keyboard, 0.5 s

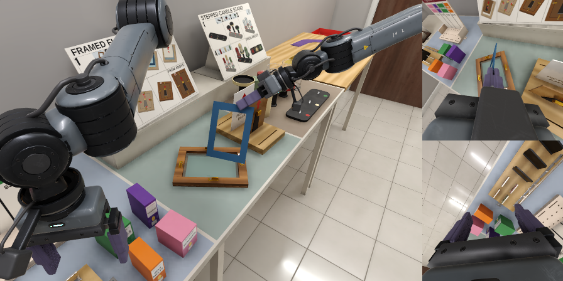R -188 379 218, 3 100 -2, -99 3 -15, 94. L 92 372 694, -81 58 0, 29 40 87, 2. Base. Camera 589, 0 59 81, 100 0 0

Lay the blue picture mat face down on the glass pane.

L> a17 f15 s9 k8 e27 j5 x2
